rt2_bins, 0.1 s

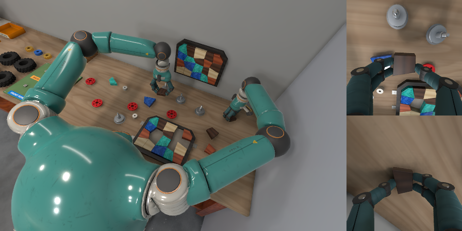R 590 -367 902, 1 2 -100, -82 57 0, 29, tips 0 -24 145, 12 23 147, -12 22 146. L 514 14 975, 0 -1 -100, 3 -100 1, 38, tips 0 28 145, 12 -27 146, -12 -28 147. Base. Camera -32 -247 1610, 55 18 -81, 41 -91 7

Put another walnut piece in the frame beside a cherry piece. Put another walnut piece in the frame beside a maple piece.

0 128 128 128 128 128 128 226 128 128 128 128 128 128 128 128 128 116 114 128 128 128 156 207 128 128 128 128 128 128 128 128 128 128 128 128
